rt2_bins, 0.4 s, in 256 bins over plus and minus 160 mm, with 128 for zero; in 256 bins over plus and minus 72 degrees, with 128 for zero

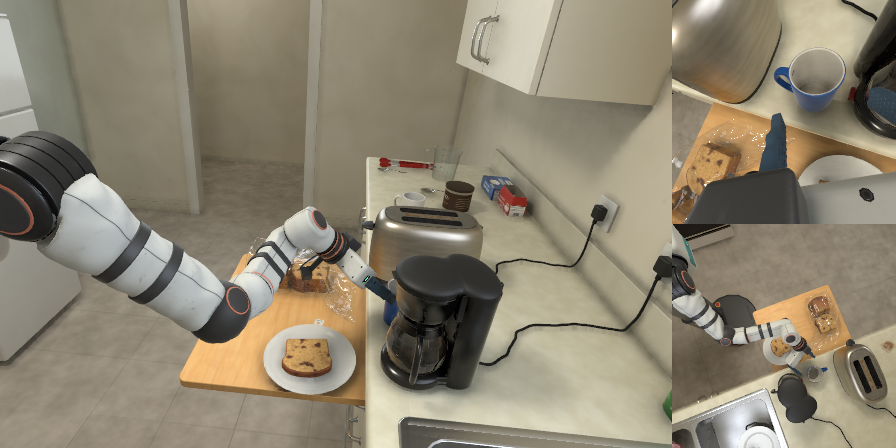R 453 -564 162, 37 -63 -68, -86 -51 0, 96. Camera -311 -512 667, 89 3 -45, 7 -100 7

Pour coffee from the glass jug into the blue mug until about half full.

0 134 116 120 128 128 128 1
